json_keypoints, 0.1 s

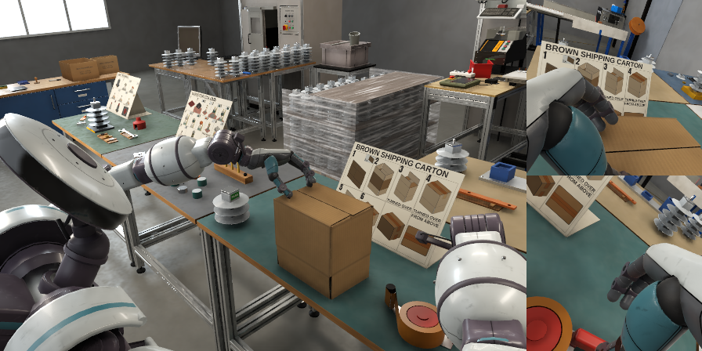R 840 -392 140, 0 -1 -100, 98 19 0, 58, tips 22 19 153, 33 97 154, 9 97 154. L 796 106 263, 8 -77 -63, -99 -1 -12, 70, tips 21 -13 153, 30 -103 155, 6 -104 154. Base. Camera 26 -706 796, 57 72 -41, 77 -64 -5
{"right": {"points": [840.0, -391.0, 260.1, 802.0, -399.5, 140.1, 878.3, -384.4, 140.0], "thumb": [21.7, 18.8, 153.5], "index": [33.3, 97.0, 154.4], "middle": [9.3, 97.0, 154.5]}, "left": {"points": [785.8, 198.4, 338.7, 751.2, 105.5, 257.6, 840.1, 106.4, 268.1], "thumb": [20.6, -13.4, 153.2], "index": [29.6, -102.9, 154.8], "middle": [5.9, -103.7, 154.3]}, "base": [0.0, 0.0, 0.000]}

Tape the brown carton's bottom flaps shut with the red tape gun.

{"right": {"points": [839.8, -391.5, 207.8, 802.1, -400.5, 87.9, 877.8, -384.4, 87.8], "thumb": [21.5, 19.6, 153.5], "index": [33.4, 96.5, 154.4], "middle": [9.4, 96.5, 154.4]}, "left": {"points": [788.4, 197.8, 331.9, 749.4, 105.8, 249.4, 846.4, 106.3, 260.8], "thumb": [11.7, -7.2, 152.2], "index": [29.7, -102.4, 154.6], "middle": [4.9, -106.4, 155.0]}, "base": [0.2, 0.0, 0.000]}
